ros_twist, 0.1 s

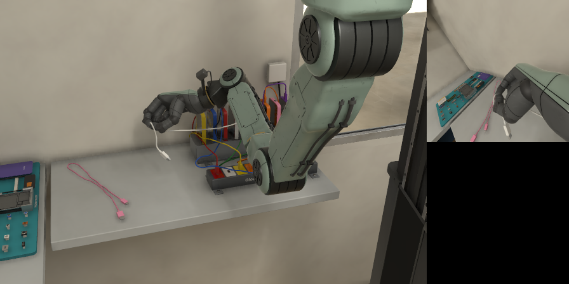R 434 -514 1022, 65 52 -56, 62 -79 -1, 0, tips 20 50 127, 26 60 130, 8 54 76, -14 52 67. Camera 285 672 1612, -2 -88 -47, -100 2 -1

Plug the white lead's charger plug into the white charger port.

twist: {linear: {x: 0.012, y: -0.012, z: -0.037}, angular: {x: -0.58, y: 0.91, z: -0.23}}
gripper: {position: 0.000}
thumb: {thumb_x: 0.000, thumb_y: 0.000, thumb_z: 0.000}
index: {index_x: 0.000, index_y: 0.000, index_z: 0.000}
middle: {middle_x: 0.000, middle_y: 0.000, middle_z: 0.000}
ring: {ring_x: 0.000, ring_y: 0.000, ring_z: 0.000}
